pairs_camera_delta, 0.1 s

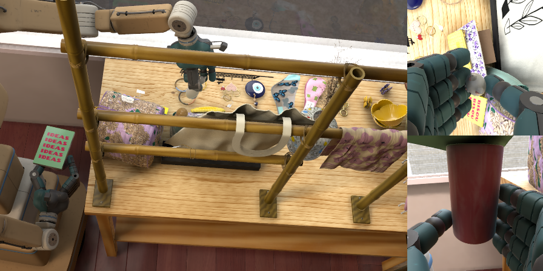R -512 101 1803, 7 -93 37, 98 13 14, 61, tips 0 -45 180, 43 41 183, 14 41 183, -14 41 183, -43 41 183. L -16 -183 1686, 17 60 78, -11 80 -59, 15, tips 0 24 179, 43 -17 183, 14 -17 183, -14 -17 183, -43 -17 183. Camera 2448, 11 -43 -90

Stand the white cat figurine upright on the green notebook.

R: position x=+0 y=+0 z=+0 grip=-15 thumb thumb_x=+0 thumb_y=+23 thumb_z=-4 index index_x=+0 index_y=-12 index_z=-3 middle middle_x=+0 middle_y=-12 middle_z=-3 ring ring_x=+0 ring_y=-12 ring_z=-3 little little_x=+0 little_y=-11 little_z=-2 | L: position x=-43 y=-5 z=-33 rotation rx=-3.4 ry=-1.1 rz=+6.8 grip=-15 thumb thumb_x=+0 thumb_y=-10 thumb_z=-4 index index_x=+0 index_y=+4 index_z=-1 middle middle_x=+0 middle_y=+4 middle_z=-1 ring ring_x=+0 ring_y=+4 ring_z=-1 little little_x=+0 little_y=+4 little_z=-1
